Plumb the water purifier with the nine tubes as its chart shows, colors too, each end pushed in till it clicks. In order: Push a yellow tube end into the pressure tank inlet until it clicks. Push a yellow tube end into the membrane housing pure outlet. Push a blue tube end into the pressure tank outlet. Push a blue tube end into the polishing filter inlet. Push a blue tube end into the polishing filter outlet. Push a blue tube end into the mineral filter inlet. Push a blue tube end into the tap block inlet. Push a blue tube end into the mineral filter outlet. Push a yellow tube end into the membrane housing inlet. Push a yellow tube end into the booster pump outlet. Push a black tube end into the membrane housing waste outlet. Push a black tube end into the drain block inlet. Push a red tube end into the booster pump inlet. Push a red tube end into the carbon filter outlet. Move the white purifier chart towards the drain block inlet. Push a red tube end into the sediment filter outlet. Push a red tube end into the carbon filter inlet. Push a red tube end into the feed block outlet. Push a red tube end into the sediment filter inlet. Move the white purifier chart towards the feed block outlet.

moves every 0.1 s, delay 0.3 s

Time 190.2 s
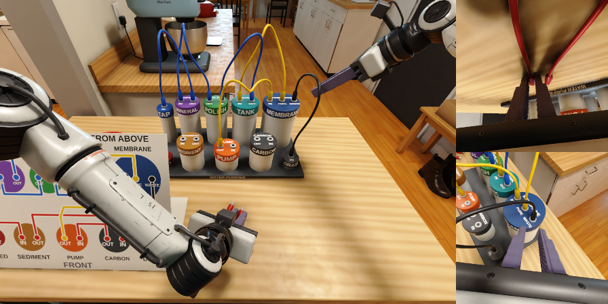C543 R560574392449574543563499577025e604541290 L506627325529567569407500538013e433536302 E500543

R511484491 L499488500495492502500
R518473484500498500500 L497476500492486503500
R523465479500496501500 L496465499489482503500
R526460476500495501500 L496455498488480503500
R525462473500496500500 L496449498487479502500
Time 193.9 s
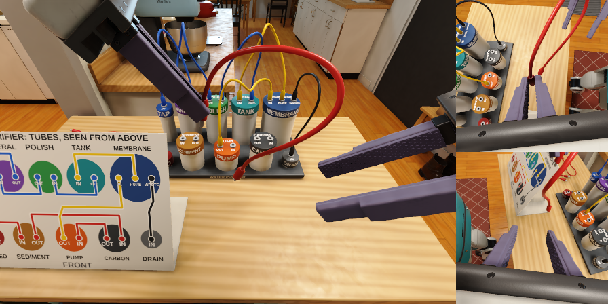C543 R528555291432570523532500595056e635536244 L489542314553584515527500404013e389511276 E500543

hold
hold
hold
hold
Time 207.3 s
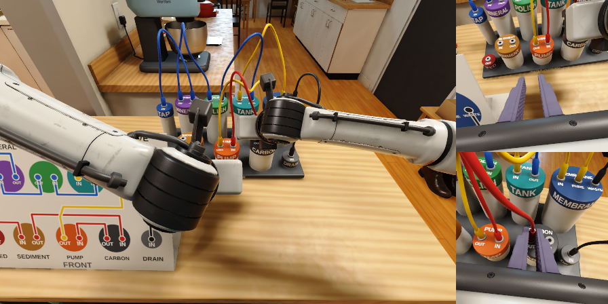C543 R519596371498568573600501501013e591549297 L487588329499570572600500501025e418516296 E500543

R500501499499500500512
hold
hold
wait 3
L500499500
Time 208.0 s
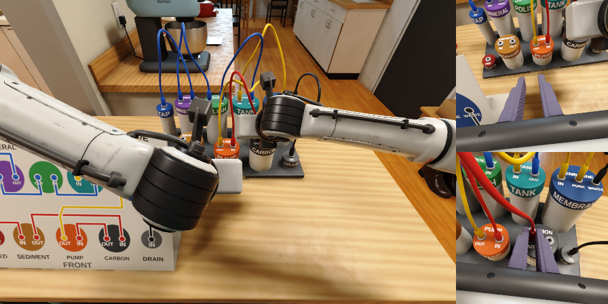C543 R519596371498569572600501501016e591549297 L487588329499570572600500501025e418516296 E500543

L499491498
L497480495500499500500e496486494
L491469490496494500500e494479490
L485461486492489500500e493476487
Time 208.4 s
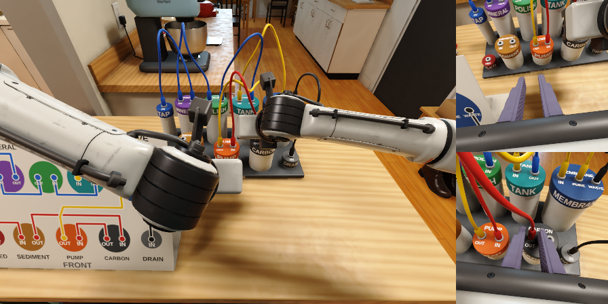C543 R519596370498569572600501501025e591549297 L487587329499570571600500501025e418516295 E500543

L479461482488482498500e493478487
L475464480485476497507e494482488
R500500497 L473468482483474496500e491485488
R500498494 L472472487482473494500e487481483
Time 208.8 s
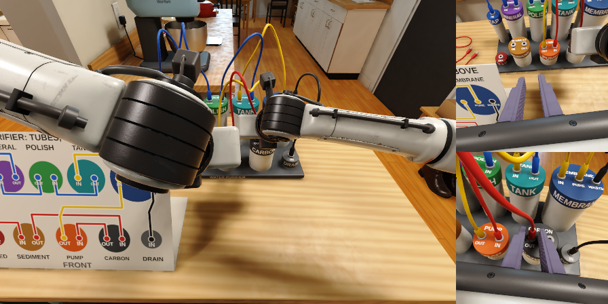C543 R519596371498569572600501501025e591549297 L482573324492575565599499513025e415508291 E500543

R500494488 L468479499483473491500e481490485
R500491483 L465486511485473490500e477504491
R500484480502496501500 L463492519486473489500
R500476479504491503500e524490488 L463493522487473488500e479508492
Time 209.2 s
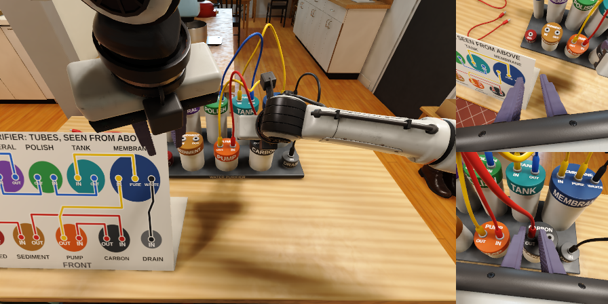C543 R519596369498569572600501501025e591549297 L470559317479590538586499551032e411500285 E500543

R500466479507485506500e537489479 L464493523489473487500e480504489
R500460480509479509500e547491468 L465492524491474485500e482507492
R499457480509476511500 L466492526493474484500e483511494
R498457479509475512519 L466492527494473484500
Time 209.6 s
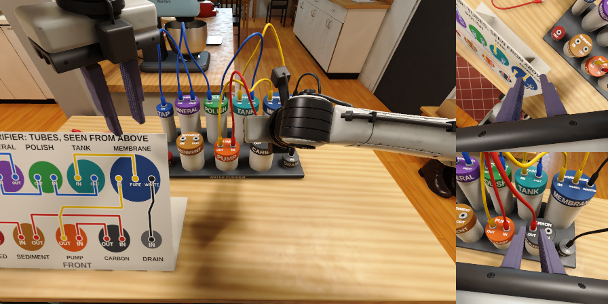C543 R519587359489566575599504511025e598546294 L454555325487599510558500581032e401502281 E500543

R495460478508475514500 L466492527496473484500
R490466478506475515500 L467492528498474483500
R478479479505476515500 L467492530500474483500
R467493480503477515500 L468493531501474483500
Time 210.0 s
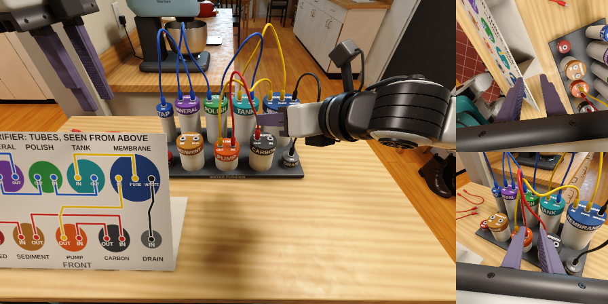C543 R518568350452550572587517546025e618542277 L438551337511599498520500598032e393507278 E500543

R464503483501479514500 L475498530503477485500
R467506486501483513500 L481504529504480487500
R468509486500484512500e488530513 L485507530505480488500e489509495
R465511484498483512500e480550514 L486511534506479488500
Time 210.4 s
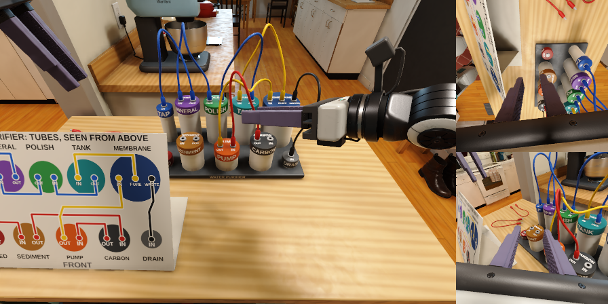C543 R508561341421533551560530574044e626543267 L424548349537593507481500598032e388512276 E500543

R462511482497482512500 L486515538507477487500
R461510481497481513500 L485518541509476486500
R461509480496481513500 L484517541511476487500
R469507484496486510500 L487513533510480490500
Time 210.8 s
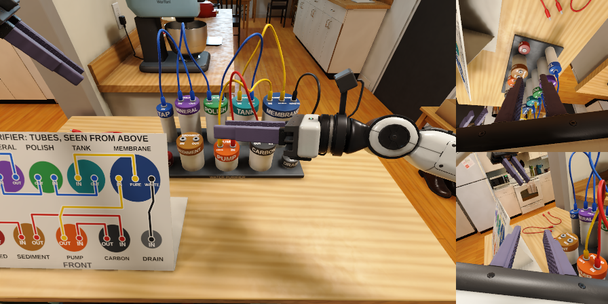C543 R490566333404515525529542586044e617563274 L416553366549581531447500585032e382520273 E500543

R480505489497491506500 L492508523507486493500
R491503494498495503500 L496504512504493497500
hold
L500500500501500500500
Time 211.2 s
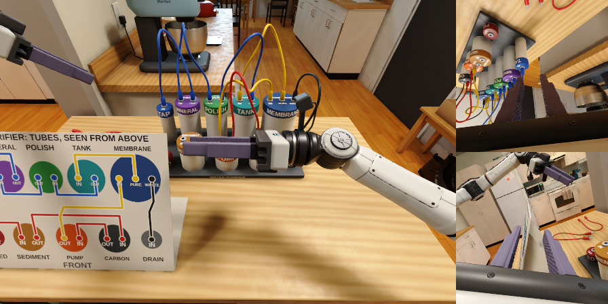C543 R478569326400502504504549587044e604578277 L411559379549569554426501567032e378526270 E500543

hold
R498500500
R491501500
R482501499501500500500e490498509
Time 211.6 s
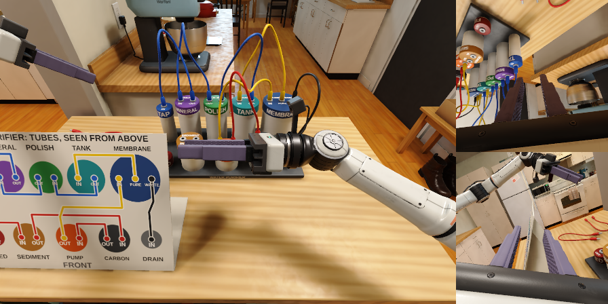C543 R476569325400500501501551586044e601581277 L410559381548567557423500564032e376528269 E500543

R478500500
R478499500
R479500501
R480501501
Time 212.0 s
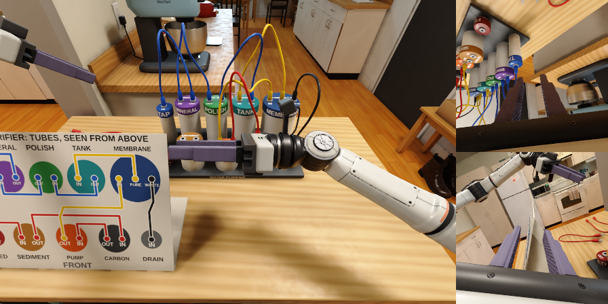C543 R471570325400500500500550587044e599581279 L410559381548567557423500564032e376528269 E500543

R479500500
R480500500
R488500500
R496500500
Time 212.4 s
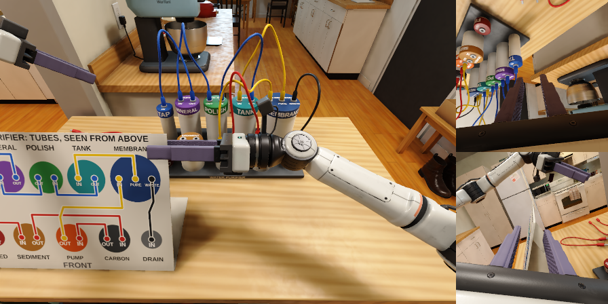C543 R460570325400500500500550587044e590581284 L410560381548567557423500564032e376528269 E500543

hold
R500500500500500500460
R500500500500500500460
R500500500500500500460
hold
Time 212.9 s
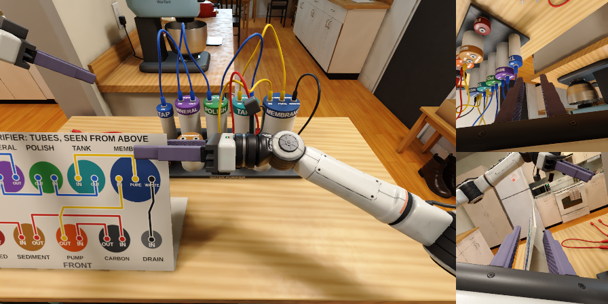C543 R457570325400500501501550587044e588581286 L410559381548567557423500564032e376528269 E500543

R500500500500500500478
hold
hold
hold
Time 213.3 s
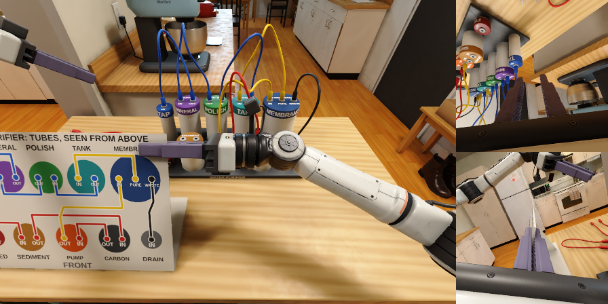C543 R457570325400500501501550587003e588581286 L410560381548567557423500564032e376528269 E500543

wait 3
R502493501
R506486501
R518483500500498501500e514490500
R530485498500497503500e519496492
R543490498500497503500e525502483
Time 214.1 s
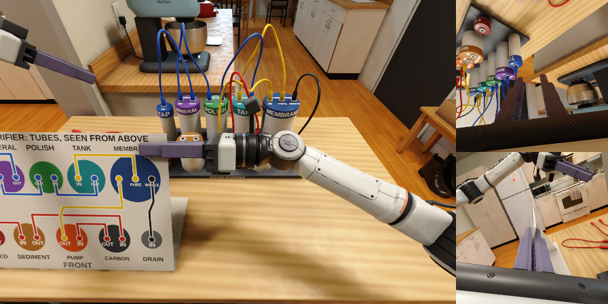C543 R458568325400501501501550587003e589578287 L410560381548567557423500564032e376528269 E500543

R551495496500497502500e529505477
R555499495500497502500e530504475
R555499494500497502500
R555498492
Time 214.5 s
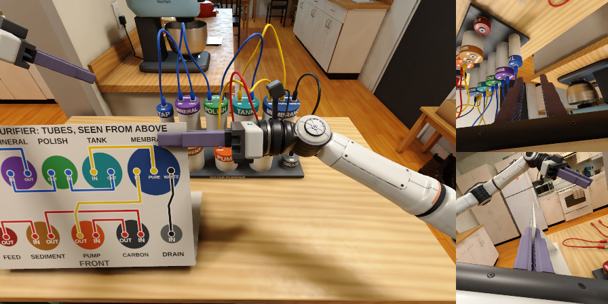C543 R470563325400501497498550587003e597576284 L410559381548567557423500564032e376528269 E500543

R556498491
R556499490e523503466
R555499490e518506466
R554500489e515508465
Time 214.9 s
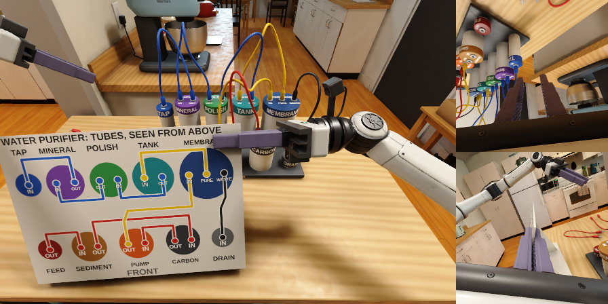C543 R495563323400502492494550587003e611575273 L410559381548567557423500564032e376528269 E500543

R555500488499502503500e512510464
R555499487499503503500e510510463
R554499487500503502500e505512465
R554499486500504502500e501513466
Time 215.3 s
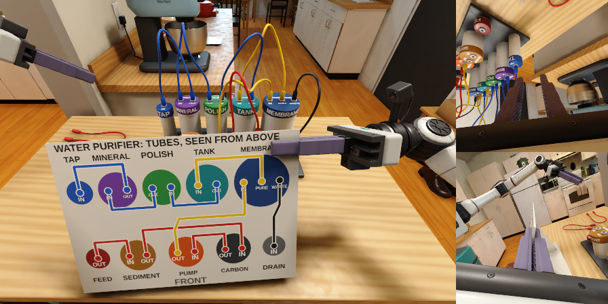C543 R520563318400502492495549587003e621576258 L410559381548567557423500564032e376528269 E500543

R554500485499505503500e499514467
R554500484499506503500e498512468
R553500484499506503500e496511471
R553500483500507503500e498507472
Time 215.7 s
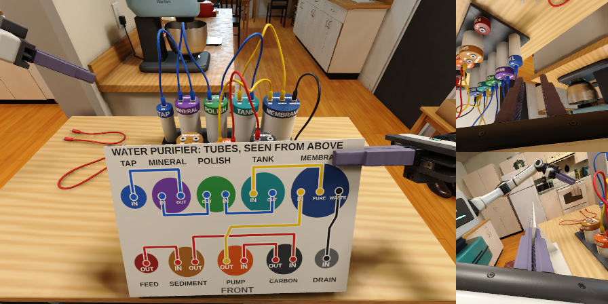C543 R544563313400502498499549587003e625579242 L410559381548567557423500564032e376528269 E500543

R553500483500508503500e499503472
R554499482500509503500
R554499481500510503500
R553500480499511503500
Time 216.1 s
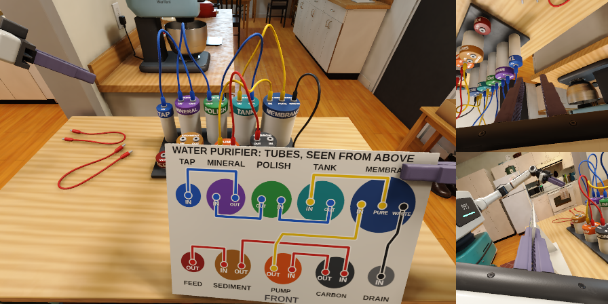C543 R571563305400502510509549587003e625581226 L410559381548567557423500564032e376528269 E500543

R552499480499512503500
R553499480500513503500e496501480
R553500480501515503500e496500481
R551500481500517503500e495501482
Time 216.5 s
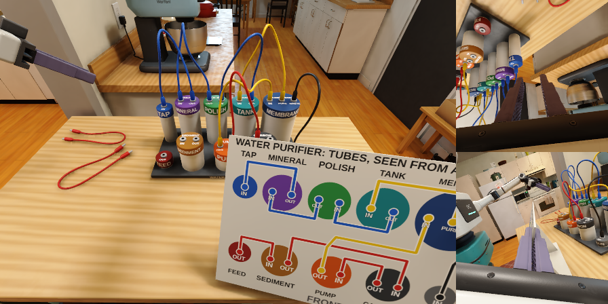C543 R591563298403502523521549584003e624582218 L410559381548567557423500564032e376528269 E500543

R549500483500518503500e494502483
R544500487501518503500
R538500492501518503500
R531499499500519503500
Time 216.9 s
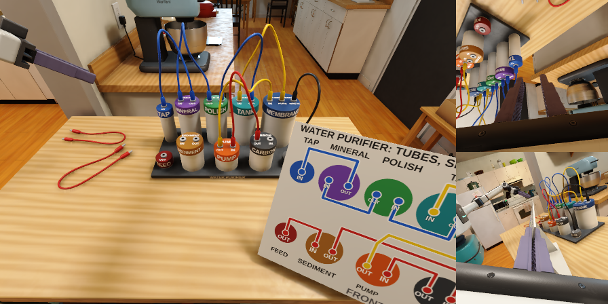C543 R614563290410502544539549578003e623582209 L410559381548567557423500564032e376528269 E500543

R523499507500519502500
R514499516501518502500
R507499522501517502500e484514490
R500499528501516502500e483514492
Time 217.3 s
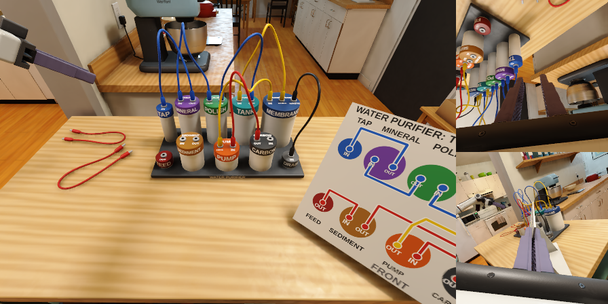C543 R631563287427502568560550563003e620583203 L410559381548567557423500564032e376528269 E500543

R493499532501515502500e483515495
R487499535501513502500e483515497
R483499536501513502500e485513498
R479499537501513502500e486511498
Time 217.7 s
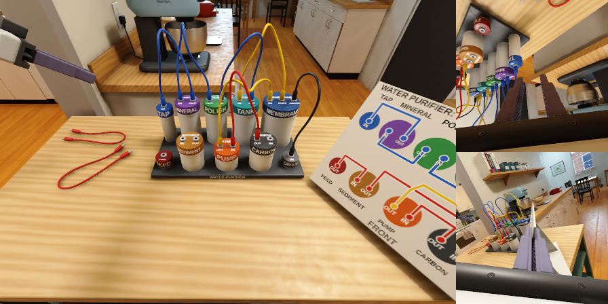C543 R635563296449502586575549544003e612589198 L410559381548567557423500564032e376528269 E500543

R476500537501512502500e490507498
R476502533501510501500
R478505527501507501500
R484509518501504501500
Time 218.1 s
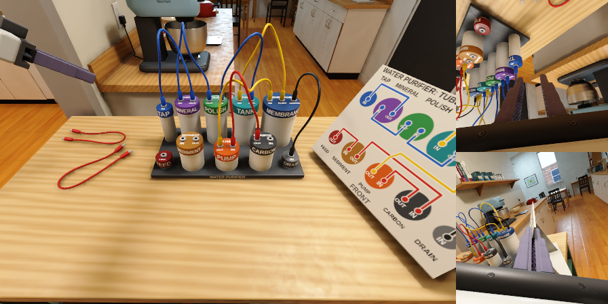C543 R628563312470501596583549525003e605595196 L410559381548567557423500564032e376528269 E500543

R490511511501502501500
R495511506500501501500
R497509502
hold
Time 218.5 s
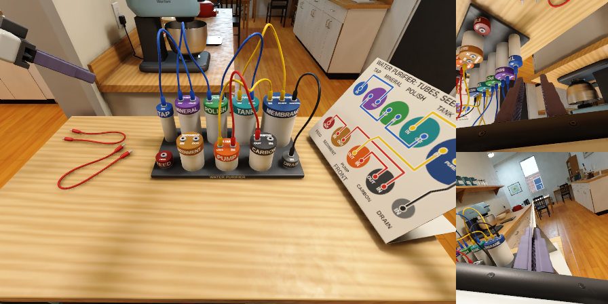C543 R619565324484500599586549514003e603596195 L410559381548567557423500564032e376528269 E500543

R499502500
R500500500501500500500
hold
hold
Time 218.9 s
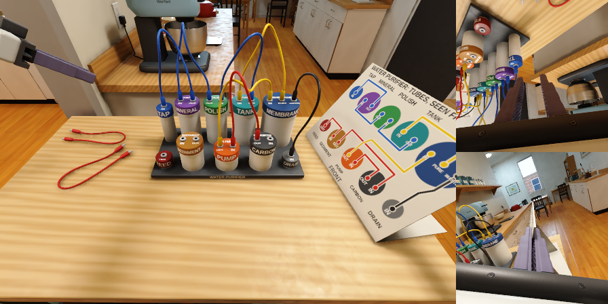C543 R618569326485500599586550513003e601597195 L410559381548567557423500564032e376528269 E500543

R500499500500500500522
hold
hold
hold
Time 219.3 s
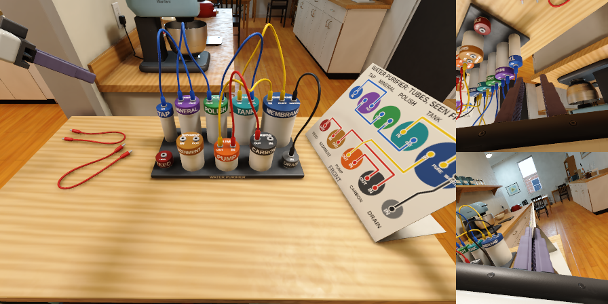C543 R618569326485500599586550513003e601597195 L410559381548567557423500564032e376528269 E500543

hold
hold
R500501499 L500502500
R501501491 L500510500
